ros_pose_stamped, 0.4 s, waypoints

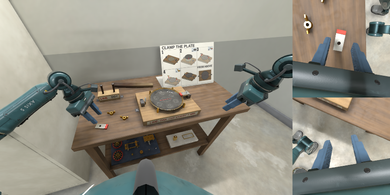R 442 -348 157, 23 24 -94, 76 -65 1, 40. L 436 230 83, -2 -35 -94, -100 6 0, 42. Base. Head 0 41. Camera 114 0 481, 76 0 -66, 0 -100 0
right_pose: {position: {x: 0.4419, y: -0.3482, z: 0.1565}, orientation: {x: -0.895, y: -0.412, z: -0.156, w: 0.064}}
right_gripper: {position: 0.0399}
left_pose: {position: {x: 0.4360, y: 0.2301, z: 0.0833}, orientation: {x: 0.674, y: -0.718, z: 0.121, w: 0.128}}
left_gripper: {position: 0.0424}
base: {forward: 0.0000, left: 0.0000, turn_left: 0.000}
head: {pan: -0.002, tilt: 0.715}

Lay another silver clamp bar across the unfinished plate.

right_pose: {position: {x: 0.4420, y: -0.3479, z: 0.1565}, orientation: {x: -0.895, y: -0.413, z: -0.156, w: 0.064}}
left_pose: {position: {x: 0.4351, y: 0.2280, z: 0.0161}, orientation: {x: 0.677, y: -0.715, z: 0.121, w: 0.128}}
